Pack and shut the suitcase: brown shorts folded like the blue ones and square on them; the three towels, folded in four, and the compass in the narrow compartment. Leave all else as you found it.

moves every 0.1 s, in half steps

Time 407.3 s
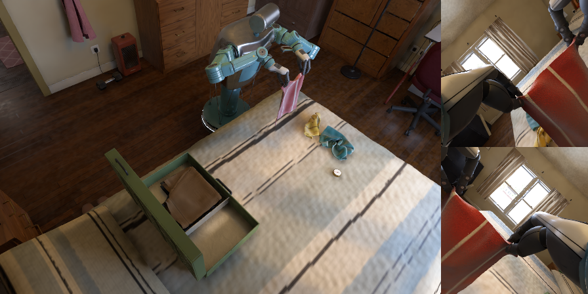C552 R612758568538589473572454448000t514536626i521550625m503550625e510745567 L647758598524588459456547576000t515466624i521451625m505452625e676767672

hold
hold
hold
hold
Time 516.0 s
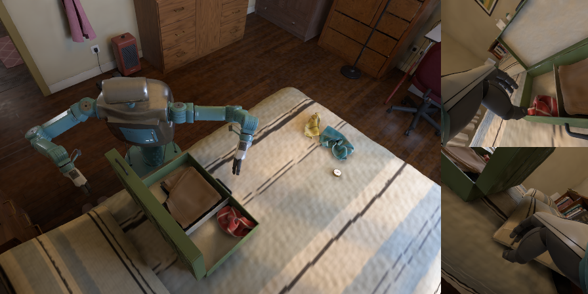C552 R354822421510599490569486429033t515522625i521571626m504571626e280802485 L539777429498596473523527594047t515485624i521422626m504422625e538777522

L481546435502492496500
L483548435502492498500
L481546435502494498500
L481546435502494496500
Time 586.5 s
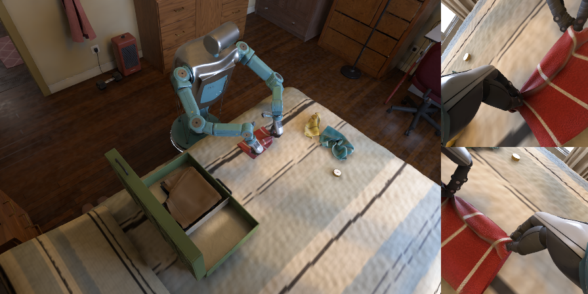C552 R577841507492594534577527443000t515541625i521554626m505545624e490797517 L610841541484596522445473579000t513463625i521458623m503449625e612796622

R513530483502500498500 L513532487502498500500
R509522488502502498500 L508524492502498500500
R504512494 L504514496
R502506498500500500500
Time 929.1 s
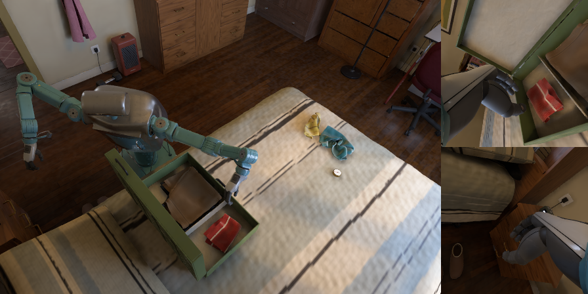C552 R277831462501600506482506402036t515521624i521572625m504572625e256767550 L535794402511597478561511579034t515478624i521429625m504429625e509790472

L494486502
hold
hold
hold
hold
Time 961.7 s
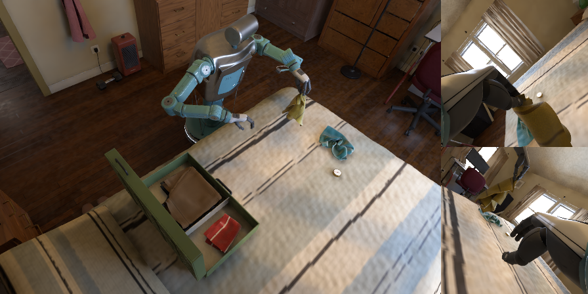C552 R561804522554584497584446494040t515519624i521574625m504574625e449792546 L636758550526592470440540569002t514463625i517447626m504445626e639766634

R516506501500500506500 L514542467e496514496
R518508499500500506500 L514544467
R518506499500500506500 L516542467500500500500
R518506499500500506500 L514542467
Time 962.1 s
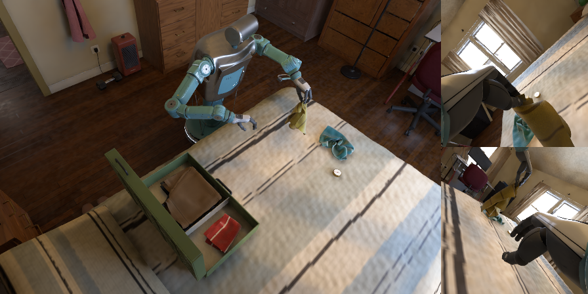C552 R565805522549587497587451494040t515519624i521574625m504574625e454794544 L639768542526592471440539570002t514463625i517447626m504445626e637769632

R518506499500500506500 L514542467500500502500
R516508499502500506500 L514542465502500502500
R516508499502500508500 L514542467
R520510499500500508500 L507544476
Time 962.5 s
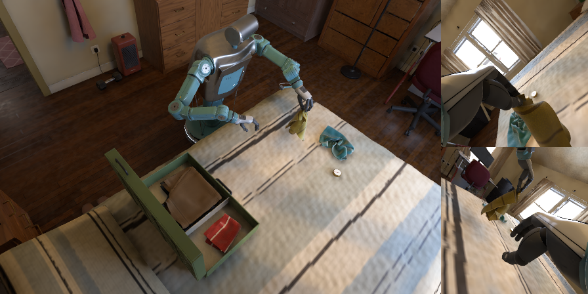C552 R568807522545589497589455494040t515519624i521574625m504574625e460796542 L642777535525593472439537570002t514463625i517447626m504445626e634772630

R524512499500500510500 L503546488500500500500
R524514499501502512500 L494546504502500502500
R522514499501502512500 L485544517504500504500
R518510499500500510500 L477540527504500504500e511522517
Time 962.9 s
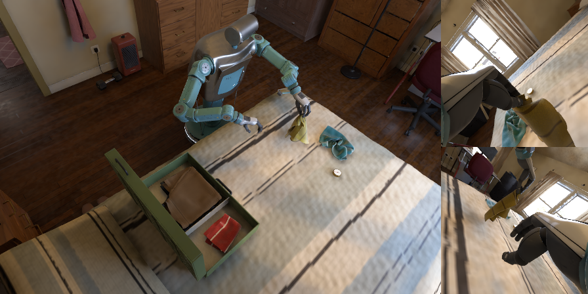C552 R573810522537593498593463493040t515519624i521574625m504574625e467798539 L641786535524593473439536571002t514463625i517447626m504445626e634778631

R514506499500500508500 L472536531504500504500
R512506499500500508500 L472532533504500504500
R512508499500500508500 L470534533506500504500
R512508499502500508500 L470534533506500504500
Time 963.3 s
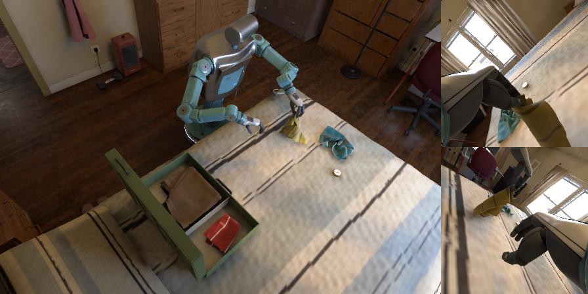C552 R576812521531595497595468493040t515519624i521574625m504574625e472798538 L635794542521595476438532572002t514463625i517447626m504445626e636783634

R512506501502500508500 L472534533506500504500
R510504500500500506500 L472536533506500504500
R508506500500500506500 L472536531506500504500
R508506498500500506500 L474538531506500504500
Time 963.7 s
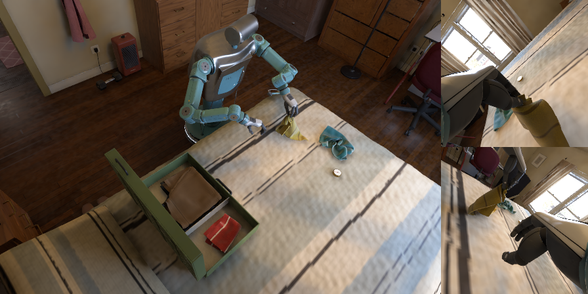C552 R578813521527596498596473493040t515519624i521574625m504574625e476798537 L629802549518596479437528573002t514463625i517447626m504446626e637789637

R510506498500500506500 L474538531506500504500
R510506498500500506500 L474538531506500504500e503518514
R510504500500500506500 L473538529504500504500
R508504500500500506500 L475538529504500504500
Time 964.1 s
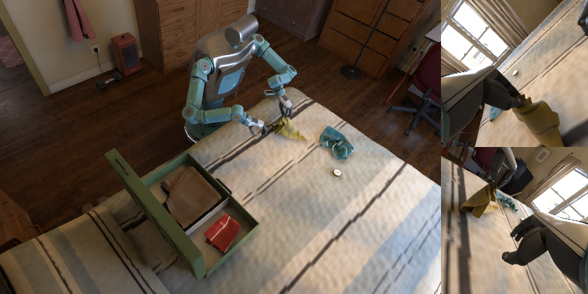C552 R580814521522597498597478493040t515519624i521574625m504574625e480798536 L623810556516597482436523573002t514463625i517447626m504446626e637793641

R508506498502500504500 L475538529506500504500
R510506498502500504500 L475538529506500504500
R510506500500500504500 L475542529506500504500
R508506500500500506500 L477542529506500504500
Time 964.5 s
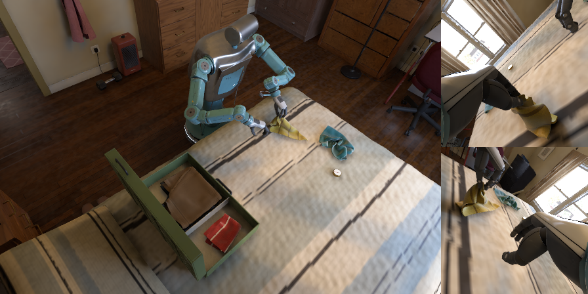C552 R581815521519598499598481493040t515519624i521574625m504574625e483798536 L618817561513598485436520574002t514463625i517447626m504446626e637799644

R508506498 L477540529508500504500
R510506498500500504500 L475540529508500506500
R510506498500500506500 L475540527506500506500
R508506500 L477542527506500504500e497518516
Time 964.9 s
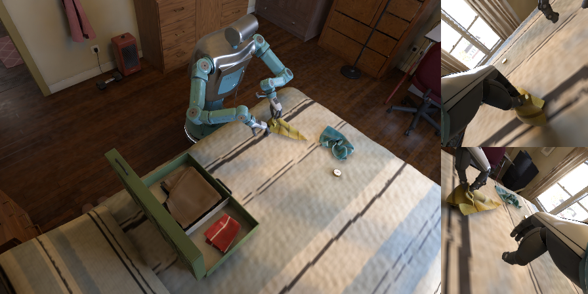C552 R583817521515599499599485493040t515519624i521574625m504574625e486798535 L612827568509599490435513575002t514463625i517447626m504446626e635804647

R508506502500500504500 L477544527506500504500
R508506502500500504500 L479544525506500504500
R508508504502500506500 L481546523506500506500
R508508506502500506500 L483548521506500504500
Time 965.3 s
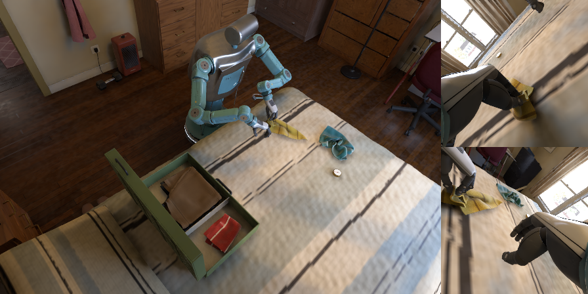C552 R585818521512599499599488493040t515519624i521574625m504574625e489797535 L608836574505600494435508575002t514463625i517447626m504446625e634809650

R508508506500500504500 L483546519506500504500
R506506504500500504500 L483540517504500504500
R504506502 L487530513
R502502502500500502500 L494516508
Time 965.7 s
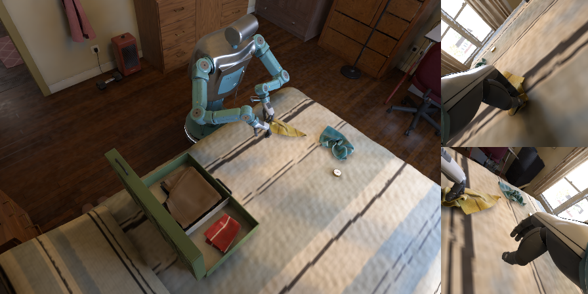C552 R586820522509600500599491493040t515519624i521574625m504574625e491798535 L604845577503600497434504575002t514464625i517447626m504446625e632813653

hold
R500500500
L500500500502500500500
hold
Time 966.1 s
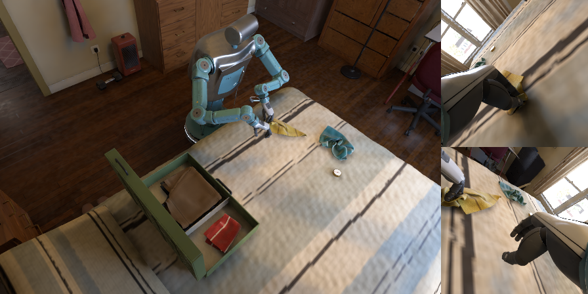C552 R586820522508600499599492493040t515519624i521574625m504574625e491798535 L604845578503600498435504575002t514464625i517447626m504446625e632813654

hold
R492498494500502500500 L492500494
R485496485 L485500489500496502500e491498482
R475494479500502500500 L477498483500494502500
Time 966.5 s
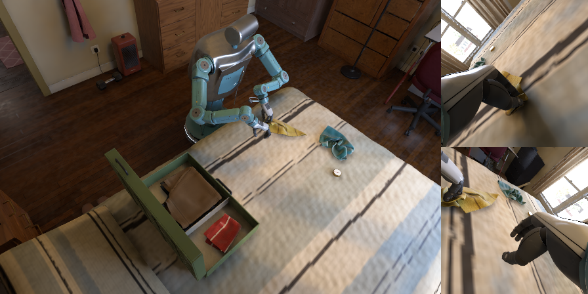C552 R584820520508600499599492492040t515519624i521574625m504574625e490797535 L602845576502600498433503574002t514464625i517447626m504446625e631813652

R469494472500504500500 L471496479500494500500
R465494470500504498500 L469496478500492500500
R465494470500504498500 L469496478498492500500
R467494472500504500500 L469498476500492500500
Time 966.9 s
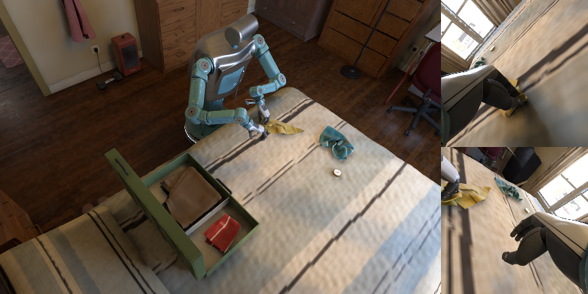C552 R577818514509600499599491489040t515519624i521574625m504574625e484796535 L595845572502600498429503571002t513464625i517447626m504446625e625814645

R467492472500506500500 L469498476500492500500
R465494470 L469498474500492500500
R467492470500504500500 L467498472500492500500
R467494470500506500500 L467500472500490500500
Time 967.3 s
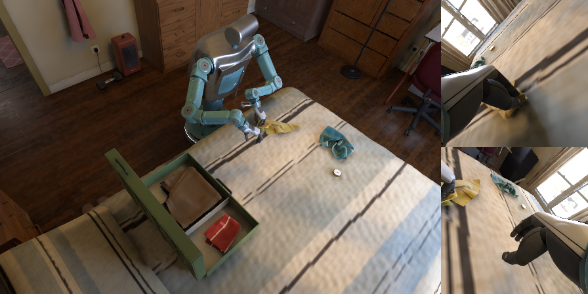C552 R570817508509600499599491486040t515519624i521574625m504574625e479794535 L589844566502600498425503566002t513464625i517447626m504446625e618814638

R467494470500506500500 L467500472498490500500e466490464
R465492470500506500500 L465500472498490500500e470482462
R467492472500506502500 L465500470500490500500e472474461
R467494472500506502500 L467500470500490500500e472470461
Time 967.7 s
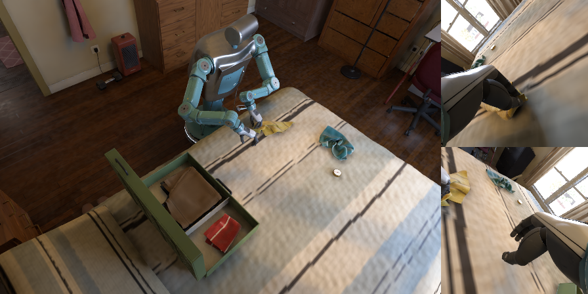C552 R562815502509600498598491482040t515519624i521574625m504574625e474792535 L582844560503600498420503560002t513464625i517447626m504446625e611811630

R469492472500506500500 L467502470500490500500e470470462
R471492475500506500500 L468504468500490500500e468470464
R473494477500504500500 L470504468500490502500e466470464
R473494477500504500500 L470506468500490502500e464470468
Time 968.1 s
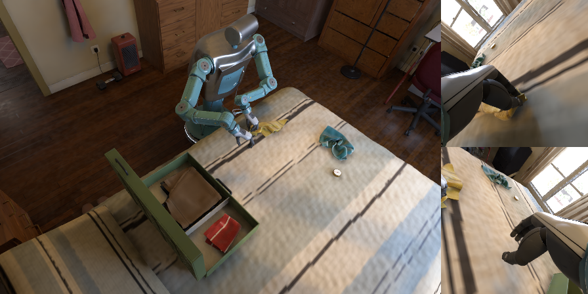C552 R557814497509600498597491478040t515519624i521574625m504574625e470791535 L576845554503600499416503555002t513464625i517447626m504446625e604804622

R473492477500504500500 L471506471500490500500e461470470
R477494479500504500500 L475504475498490500500e465474476
R483496485 L481502481e473482483
R492498494500502500500 L489500489e484490491
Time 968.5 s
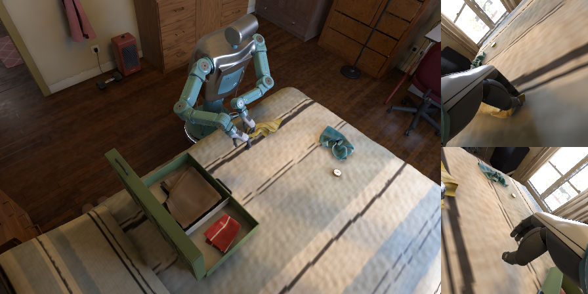C552 R552813493509600498597491476040t515519624i521574625m504574625e468789535 L571846549503600498413503549002t513464625i517447626m504446625e596799617

L496500496500498500500e494498496
R500500500 L500500500e500500498
L500500500500500500500e502500500
hold
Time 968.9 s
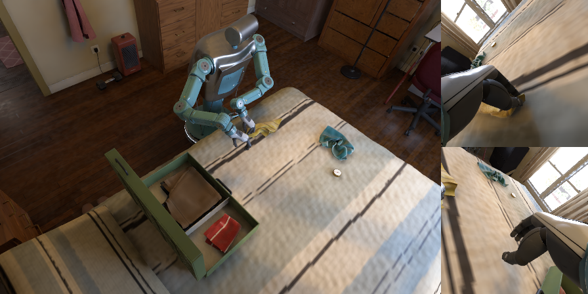C552 R552812493509600498596491475040t515519624i521574625m504574625e468789535 L570846548503600498413503549002t513464625i517447626m504446625e596798616

L500500500
Li503517494m500506497
Lt504487495i504509497m500500498
L500496500t502504499i502492500m500489500
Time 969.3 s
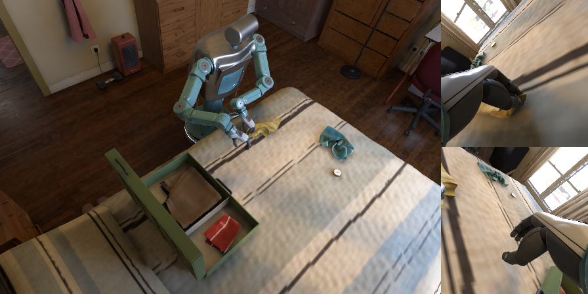C552 R552812493509600498596491475040t515519624i521574625m504574625e468789535 L570846548503600498413503549003t516464625i522448626m504445625e596798616

L500494500t500515499i499481500m500482500
L500494498t500517499i499478499m500483500e504488496
L502496498m500489500e506484494
L500496500t500506500i500493499m500496500e504486496
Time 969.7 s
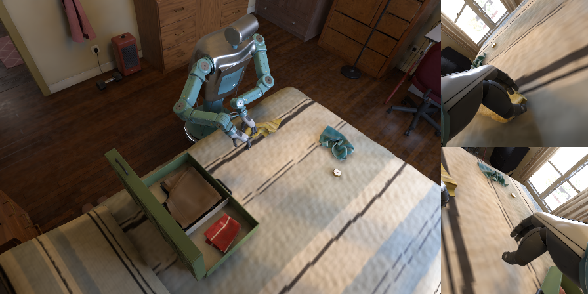C552 R552812493509600498596491475040t515519624i521574625m504574625e468789535 L570845548503600498413503549039t515480624i521426625m504426625e596796615

hold
L500498500
hold
hold
R506502508500502500500 L506484506500502500500
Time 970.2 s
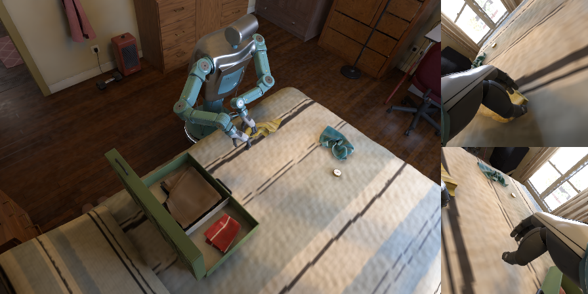C552 R552813493509600498596491475040t515519624i521574625m504574625e468789535 L570844548503600498413503549040t515481624i521425625m504426625e596795615

R511504517500504502500 L511464511500506500500
R519508527500508502500 L519446515500510500500e546464498
R524510533500510502500 L523434519500512500500e558442497
R528510539500510502500 L529434525500512500500e564432501
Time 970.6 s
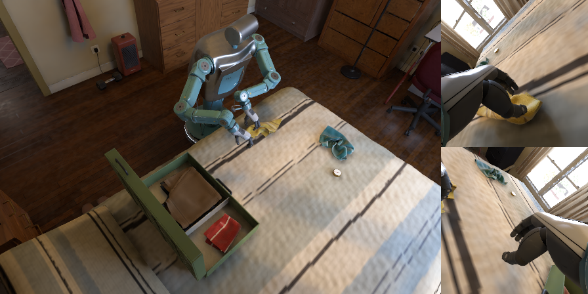C552 R555814498507600497595492470040t515519624i521574625m504574625e468790536 L574834551503600498416504554040t515481624i521425625m504426625e605789615

R530510542502510502500 L537444530502512500500e566434509
R534512544502512502500 L550458535502514500500e573454524
R536512546502512504500 L560472539504516502500e578474540
R540510548502512504500 L566478541504516502500
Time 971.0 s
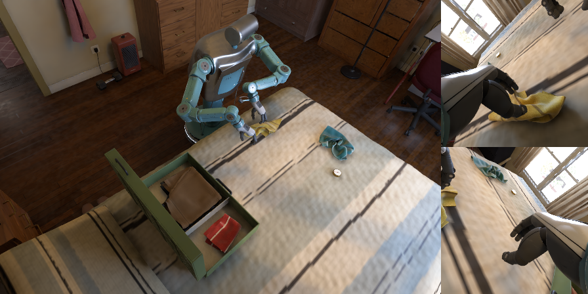C552 R563817508504600498592495461040t515519624i521574625m504574625e472793535 L585824559502600498423503564040t515481624i521425625m504426625e621779620

R538508548500512502500 L566478541502514502500
R538512548502514502500 L566480541502514502500
R540512548502514504500 L566478541502516502500
R540510548502512504500e544510498 L566478541502516502500e563480565
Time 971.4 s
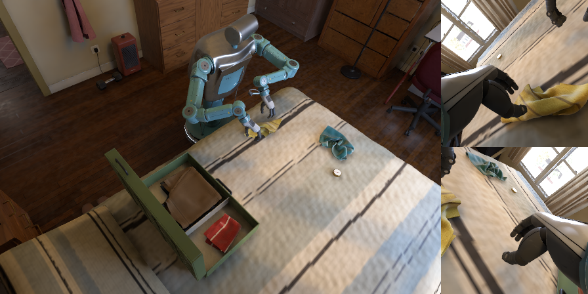C552 R572819519502600499588497452040t515519624i521574625m504574625e480796535 L599820568500600499431501572040t515481624i521425625m504426625e636777632

R540510548502512502500 L566482541504514500500
R540512548502512502500 L566494541504514500500
R542514550502512504500 L566506541502514502500
R544512550502514504500 L568512541502512502500
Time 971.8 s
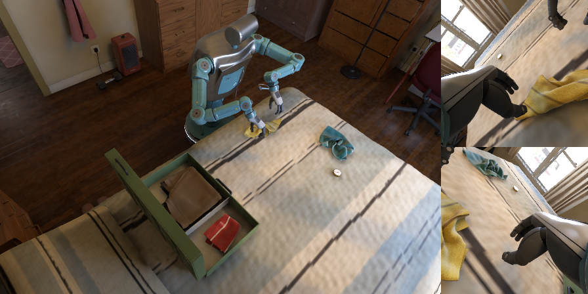C552 R580822529500600500583500444040t515519624i521574625m504574625e490799536 L613819577500600500439500579040t515481624i521425625m504426625e647775648

R544512550502514502500 L568514541502512502500
R544512548502512502500 L568514541502512502500
R542514548502512504500 L566514539502512502500
R534510540502510504500 L554510533502510502500
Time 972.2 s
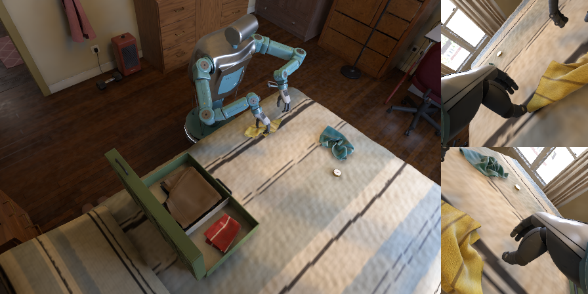C552 R589824539498600502577503437040t515519624i521574625m504574625e503802539 L627822586498600502446497584040t515481624i521425625m504426625e654776666

R526508531502508502500 L541508524502508500500
R515504517 L523504513
hold
hold
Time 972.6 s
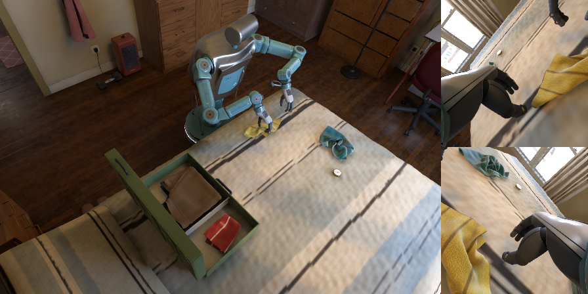C552 R592825542497600502576504435040t515519624i521574625m504574625e509803541 L631823588499600503448497586040t515481624i521425625m504426625e655776673

hold
R504506502 L500508500
R510514504498502498500 L502518498
R518522507 L504528496
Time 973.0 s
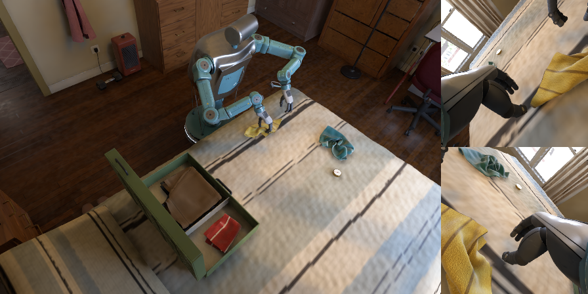C552 R593826543498600502575503434040t515519624i521574625m504574625e509804541 L632824588499600503448497585040t515481624i521425625m504426625e655777673

R524528509498502498500 L506534494500498502500
R524530509498502498500 L504536494
R524530509498502498500 L504536494502498500500
R524528509498502498500 L504536494
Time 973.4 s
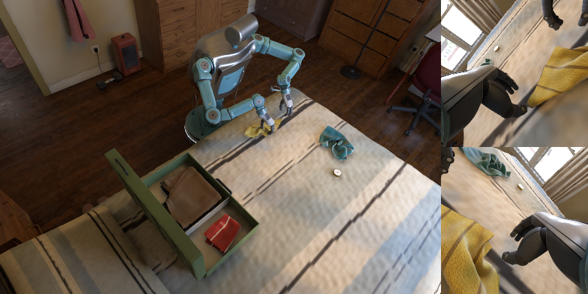C552 R598833545499600500574501433040t515519624i521574625m504574625e512807544 L633833587498600504447496585040t515481624i521425625m504426625e654780672

R524528509498502496500e514508509 L506538494500498500500
R524530509498502496500 L506536496
R522530507496502498500 L504536496500498500500
R516532507498502498500 L502534498
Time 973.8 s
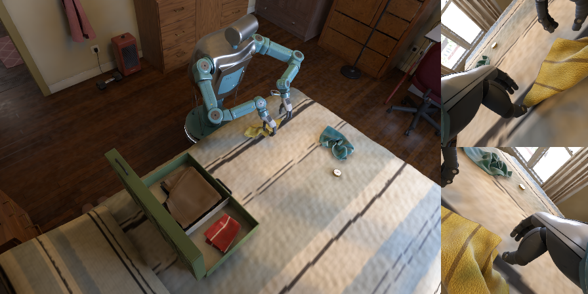C552 R603839546501600499573498432040t515519624i521574625m504574625e515809546 L634840586498600504446496584040t515481624i521425625m504426625e653785671

R512536507 L500536500e496510500
R508538504 L500534500
R506536504 L500532500
R506532502 L500528500
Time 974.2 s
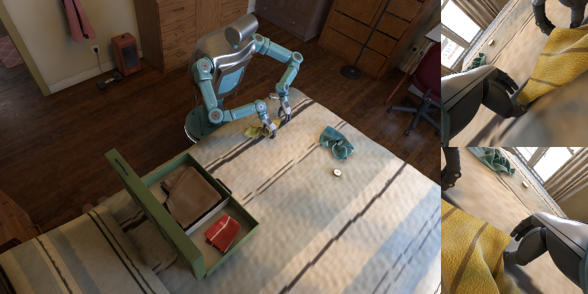C552 R605847547501600499573498432040t515519624i521574625m504574625e515811549 L634848586498600504446496584040t515481624i521425625m504426625e652787671

R504524502 L500522500
hold
R500504500 L500504500
hold
hold
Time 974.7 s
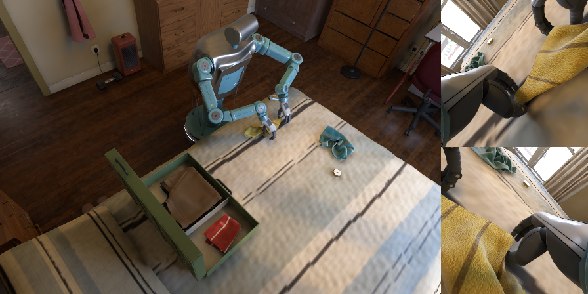C552 R605849547502600499573498432040t515519624i521574625m504574625e515813550 L634850586498600504446496584040t515481624i521425625m504426625e652789671

R500502500498500500500 L500500500498500500500
R500504502498500498500 L500502500496500498500
R500504502496500498500t500501500 L500502502494500498500
R500504500496500498500 L500502502494500498500
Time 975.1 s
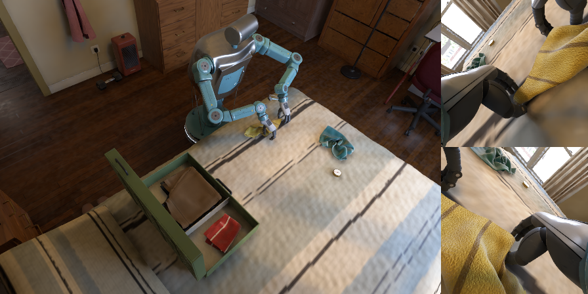C552 R605850547503600497573496432040t515519624i521574625m504574625e515813550 L634850586499600501446498584040t515481624i521425625m504426625e652789672

R500504500498500498500 L500502500
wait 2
Rt501501501
Lt500497500i500502500m500502500
Lt500494500i500504500m500505500
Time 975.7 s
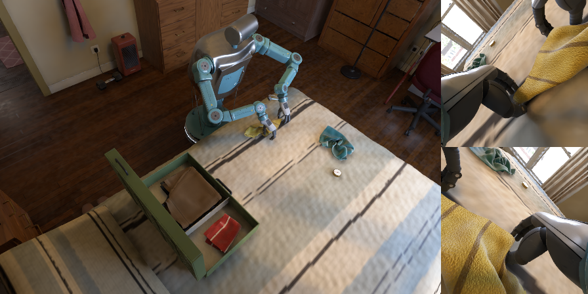C552 R605850547503600497573495432040t515519625i521574625m504574625e514813550 L634850586499600500446500584039t515481624i521426625m504426625e652790673

hold
Rt502501500 Lt500495500i500504500m500505500
R500504500 Lt500496500i500504500m500505500
Rt502502499 Lt500496500i500504500m500505500
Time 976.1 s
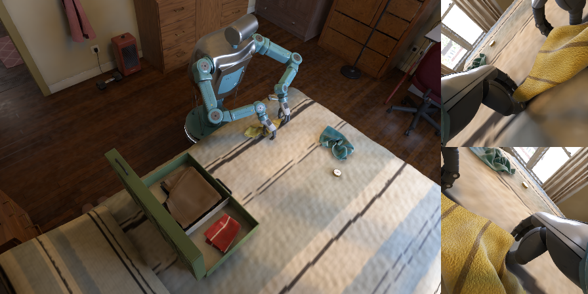C552 R605849547503600497573495432040t515519625i521574625m504574625e514813550 L634850586499600500446500584026t515474624i521432625m504434625e652790673

Lt500496500i500504500m500505500
Lt500496500i500504500m500505500
Lt500496500i500504500m500505500
Lt500496500i500504500m500505500
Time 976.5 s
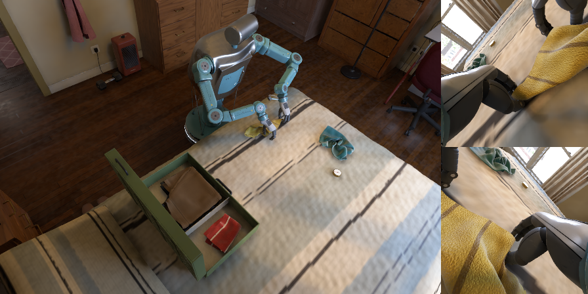C552 R605850547503600497573495432040t515519624i521574625m504574625e514813550 L634850586499600500446500584016t516469624i521436625m504440625e652790673

L500502500t499495500i500504500m500505500
Lt499495500i500504500m500505500
L500504500t500495500i500504500m500505500
Lt500495500i500504500m500505500
